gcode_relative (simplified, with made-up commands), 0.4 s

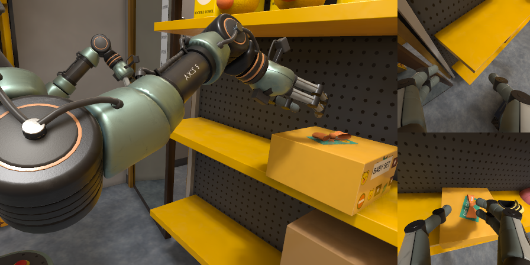R 622 -477 842, 86 -25 -45, -17 -96 20, 45, tips 0 -32 146, 12 30 147, -12 31 146. L 599 170 770, 50 -47 -72, -73 -67 -7, 94, tips 0 56 145, 12 -55 147, -12 -55 147. Camera 103 -757 924, 62 74 -27, 77 -63 7

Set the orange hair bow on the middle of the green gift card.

T1 G91 G1 X-14.0 Y15.1 Z5.1 A0.0 B0.0 C0.0 S44.7
T2 G91 G1 X0.0 Y0.0 Z0.0 A0.0 B0.0 C0.0 S94.1
